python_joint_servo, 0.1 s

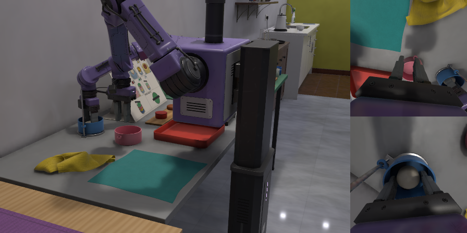R joints 99 2 50 54 -36 -76 1, 610 -50 37, 0 0 -100, -87 49 0, 63. L joints 146 9 38 123 -29 -49 -14, 373 71 132, 0 0 -100, 100 -1 0, 27. Torso joints 732. Base. Camera -354 1262 577, 38 -88 -30, -92 -40 1
right.servo_j([1.726, 0.043, 0.867, 0.951, -0.621, -1.325, 0.026])
right.gripper.move(0.063)
left.servo_j([2.557, 0.161, 0.661, 2.150, -0.509, -0.851, -0.249])
left.gripper.move(0.027)
torso.move(0.732)
base.move(0.000, 0.000, 0.000)

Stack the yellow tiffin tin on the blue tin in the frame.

right.servo_j([1.745, 0.048, 0.870, 0.963, -0.610, -1.337, 0.032])
right.gripper.move(0.070)
